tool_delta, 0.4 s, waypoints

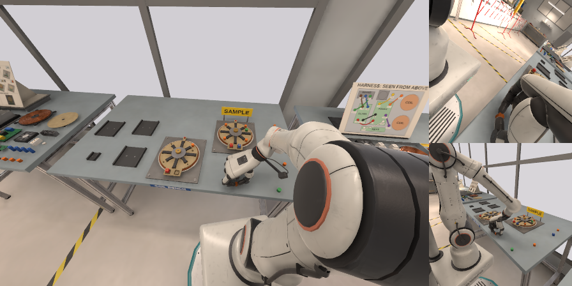R 100 626 319, 0 100 0, -99 0 -14, 0, tips 25 49 154, 26 80 156, 9 62 91, -14 59 81, -30 58 74. Base. Head -8 47. Camera 631, 0 73 68, 100 0 0

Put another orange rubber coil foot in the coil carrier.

R482531477500500500499t502513494i502486493m500502498r499502498l500501498 B500500500 E501500
